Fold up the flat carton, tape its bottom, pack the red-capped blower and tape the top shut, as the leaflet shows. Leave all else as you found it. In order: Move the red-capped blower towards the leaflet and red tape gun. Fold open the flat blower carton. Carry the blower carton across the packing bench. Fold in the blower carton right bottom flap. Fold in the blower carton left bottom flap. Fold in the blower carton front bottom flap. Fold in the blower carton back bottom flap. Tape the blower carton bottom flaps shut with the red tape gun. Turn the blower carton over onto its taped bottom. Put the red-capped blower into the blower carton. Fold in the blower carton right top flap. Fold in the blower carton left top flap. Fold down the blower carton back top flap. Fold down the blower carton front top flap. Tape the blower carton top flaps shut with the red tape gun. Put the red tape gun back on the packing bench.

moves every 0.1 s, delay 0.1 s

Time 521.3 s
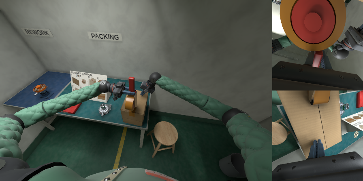C546 R513661389456589512414454523000e638625307 L500616358597499474526509596022e342619302 E505546

R505514495502500507500 L514503550486499504500e535513531
R501511498501500503500 L514505553488500504500e538515530
L514505552489500503500e538511531
L513506552490499503500e536504532
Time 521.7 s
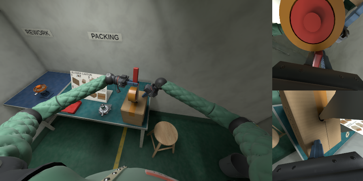C546 R515664387444582515421442521000e642629299 L505616379597500474525530592022e354623314 E505546

L514507553490499503500e540507530
L514507553490499503500e544511528
L515508552490499503500
L514508550491499503500
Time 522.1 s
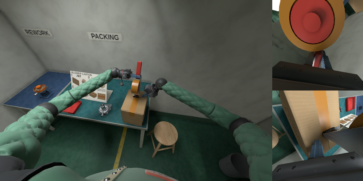C546 R515665387444581515421442521000e643629298 L511618401597499474523547585022e369626325 E505546

L513509549491499503500e546501529
L512510547490499503500e548503526
L512512544488499503500
L511512540487499504500
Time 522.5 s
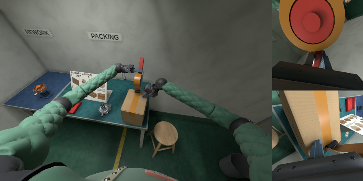C546 R515664387444581515421442521000e642629297 L516622421597499474521562576022e385626335 E505546

L509512534486499504500e542497521
L508515531485499504500e544500518
L509520530482499505500
L508524528481499505500
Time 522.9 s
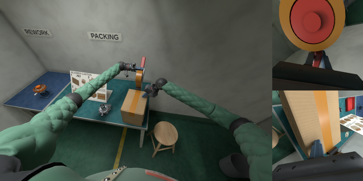C546 R515664386444581515421442521000e642629297 L520628436597500474516578561022e400624342 E505546

L507528525481500505500
L505530520482500505500e550496514
L504531514483499505500e547499511
L502528505485499504500
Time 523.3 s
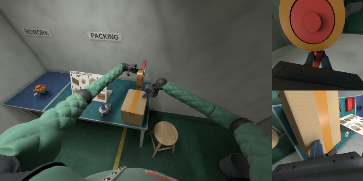C546 R515664386444581515421442521000e642629297 L523639448597500474510592539022e415622348 E505546

L500523498487499503500
L498528496490500502500
L498534498493500501500
R500504499 L500537498494500501500
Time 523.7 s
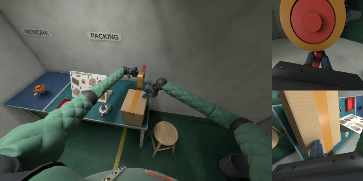C546 R515664386444581515421442521000e642629297 L523651449597500475506597523022e422625347 E505546

L501530499
L501502503502500500500
L499472507509500498500
L496453503513500497500e493483510
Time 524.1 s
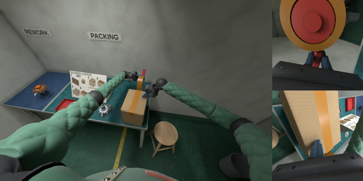C546 R515664386444581515421442521000e642629296 L524662450597499475506598520022e431625348 E505546

L492451495513500497500
L489449491513500497500
L490448491513500496500
L492450491513500496500e486491502
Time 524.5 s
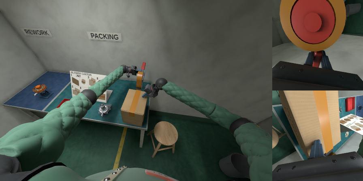C546 R515664386444581515421442521000e642629297 L522643450597501475510591539022e418623348 E505546

L492450490513500496500e486490504
L491449490513501496500e487488504
L491453491512501497500
L494467494508500498500
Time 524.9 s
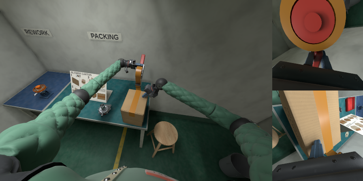C546 R515664386444581515421442521000e642629297 L519624447597500475514581556022e407621347 E505546

L497487497503500499500
hold
L500498499
hold
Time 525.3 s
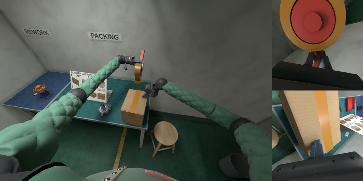C546 R515664386444581515421442521000e643629297 L517616446597500475516576563022e405620347 E505546

hold
L498497498498500500500
hold
hold
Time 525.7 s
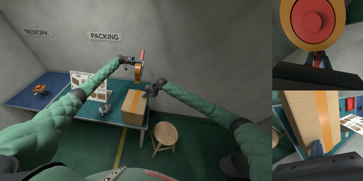C546 R515664386444581515421442521000e642629297 L517616445597500475516577562022e404620346 E505546

hold
L511507502502501507500
L521518505505502515500
L519525505507503519500
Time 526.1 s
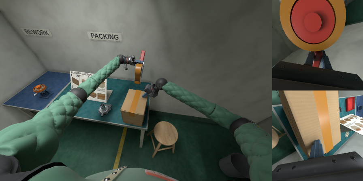C546 R515664386444581515421442521000e643629297 L520618446596506474513576564022e405619347 E505546

L505531504506502519500
L493535503506502519500e510480513
L486536502506503518500e508481511
L482536502506503518500e507482509
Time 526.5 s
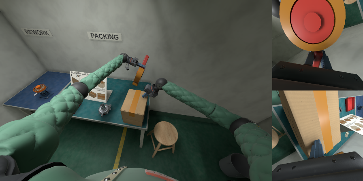C546 R515664386444581515421442521000e642629297 L522632448590534472496570572022e408611352 E505546

L482537502507503519500
L482538502507502519500
L482538502506502519500
L481538502506502519500
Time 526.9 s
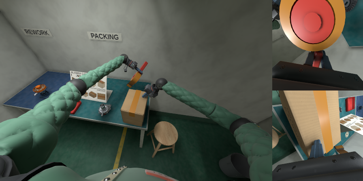C546 R515664386444581515421442521000e643629296 L516647449579555474484560579022e407606354 E505546

L481537502506503519500e515489508
L481536502506503519500e516488508
L481535502507502519500e517491508
L481535502507502519500e519495507
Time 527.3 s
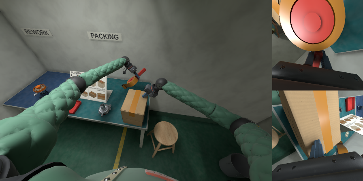C546 R515664386444581515421442521000e643629296 L507665451558578479473544586022e407603356 E505546

L480536503507503519500e522496507
L481535503506503518500e524497506
L480535503506502519500e525498505
L480535503507502519500e526499506
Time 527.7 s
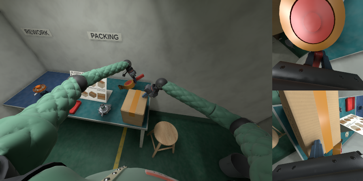C546 R515664386444581515421442521000e643629297 L499681453536592486467526591022e409601357 E505546

L480534503507502519500
L480534503507503519500
L481535502506502518500
L486541501505501514500
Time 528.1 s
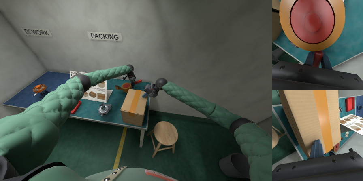C546 R515664386444581515421442521000e642629297 L492695455514599494466510594022e414600358 E505546

L491547500503501509500
L497541499e545522495
L498530498500500502500e540517496
L499512498
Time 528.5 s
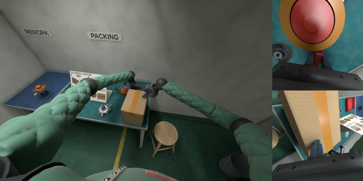C546 R515664386444581515421442521000e642629296 L488715456501600500467501595022e424607357 E505546

hold
hold
hold
L499499498500500500523
hold
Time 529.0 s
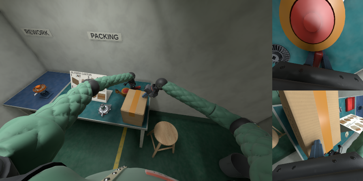C546 R515664386444581515421442521000e642629297 L488717455500600500467500594022e426609357 E505546

hold
hold
hold
L499498499
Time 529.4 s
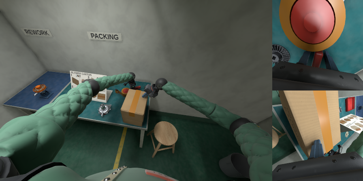C546 R515664386444581515421442521000e642629297 L488717456500600500467500594045e426609357 E505546

L499495499
L499484499
L499470499
L499462499
